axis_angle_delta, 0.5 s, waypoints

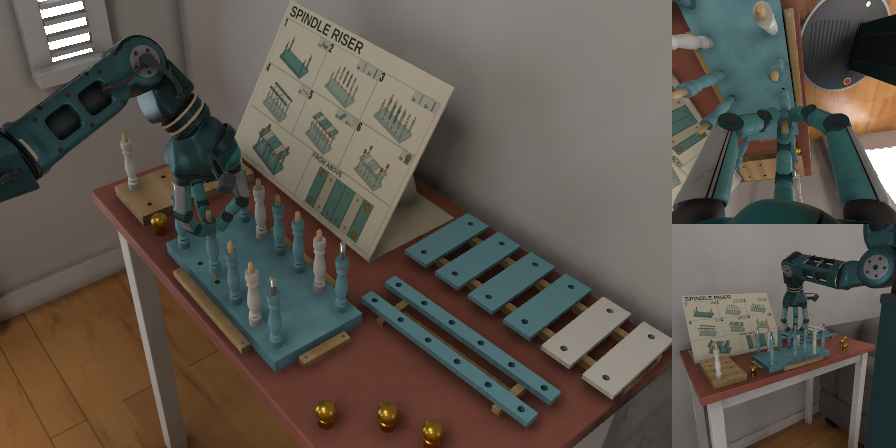R 347 57 138, 0 0 -100, -86 51 0, 13, tips 0 -14 152, 14 8 152, -12 7 152. Base. Camera 114 -722 763, 38 69 -62, 88 -48 1

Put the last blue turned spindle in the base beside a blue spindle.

position: 0.2 0.1 -0.6; rotation: -0.96 -0.28 0.01 0.8; gripper: 0.0; thumb: 0.0 0.8 -0.4; index: -1.0 -0.6 -0.6; middle: 1.1 -0.6 -0.6
base: 0.0 0.0 0.0
